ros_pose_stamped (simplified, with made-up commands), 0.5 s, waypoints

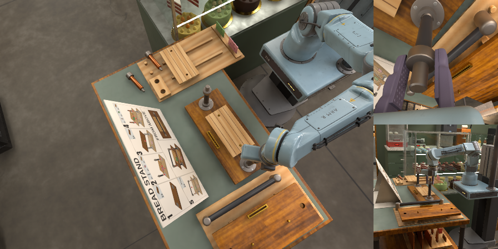R 562 339 153, 0 0 -100, -76 65 0, 31. Base. Camera 799 329 853, -11 -30 -95, -87 49 -5
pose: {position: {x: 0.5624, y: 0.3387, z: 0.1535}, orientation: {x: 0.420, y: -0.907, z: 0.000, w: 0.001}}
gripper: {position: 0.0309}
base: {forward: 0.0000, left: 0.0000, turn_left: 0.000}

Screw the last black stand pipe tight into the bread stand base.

pose: {position: {x: 0.5624, y: 0.3387, z: 0.1535}, orientation: {x: 0.421, y: -0.907, z: 0.000, w: 0.001}}
gripper: {position: 0.0410}
base: {forward: -0.0001, left: 0.0000, turn_left: 0.000}
